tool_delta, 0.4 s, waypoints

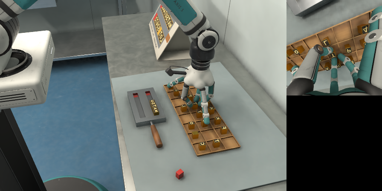R 161 618 747, -4 100 -2, 89 4 46, 21, tips 0 -18 147, 112 -36 129, 11 15 146, -11 15 146, -113 -37 129. Base. Camera 656, -2 61 79, 100 4 0

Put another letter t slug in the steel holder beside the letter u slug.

R500499502500500500493t500501499i500500500m497495500r501499499l500500500 B500500500
